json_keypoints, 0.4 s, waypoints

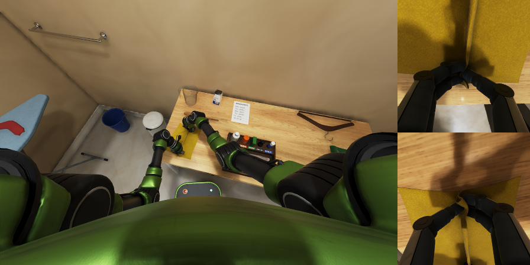R 573 50 15, 1 1 -100, -39 -92 -1, 0, tips 0 -7 143, 12 6 144, -12 6 144. L 392 132 15, 0 0 -100, -39 -92 0, 0, tips 0 6 143, 12 -7 144, -12 -7 144. Base. Camera 94 -2 942, 44 -2 -90, -4 -100 0
{"right": {"points": [572.3, 49.0, 134.6, 577.4, 58.9, 14.7, 569.5, 40.5, 14.5], "thumb": [0.0, -6.7, 142.9], "index": [11.5, 6.4, 144.1], "middle": [-11.5, 5.9, 144.1]}, "left": {"points": [391.9, 132.2, 134.8, 388.3, 122.9, 14.7, 396.1, 141.3, 14.8], "thumb": [0.0, 5.9, 142.7], "index": [11.5, -6.9, 144.5], "middle": [-11.5, -6.6, 144.4]}, "base": [0.0, 0.0, 0.000]}

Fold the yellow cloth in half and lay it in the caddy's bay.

{"right": {"points": [570.5, 45.9, 185.3, 574.9, 55.5, 65.4, 566.4, 37.5, 65.3], "thumb": [0.0, 1.0, 139.6], "index": [11.5, 0.4, 142.1], "middle": [-11.5, 0.8, 142.1]}, "left": {"points": [379.5, 136.5, 185.4, 387.4, 124.3, 65.8, 394.4, 143.6, 66.1], "thumb": [0.0, -1.6, 139.2], "index": [11.5, -1.0, 142.4], "middle": [-11.5, -1.3, 142.6]}, "base": [0.0, -0.2, 0.000]}
